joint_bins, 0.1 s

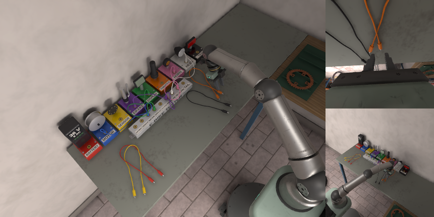R joints 24 64 15 46 -20 96 -14, 617 -229 67, -42 -1 -91, 3 -100 0, 28. Torso joints 512. Camera 277 479 1117, 39 -32 -86, -72 -69 -7

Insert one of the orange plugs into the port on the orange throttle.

127 130 127 126 126 128 127 66 128
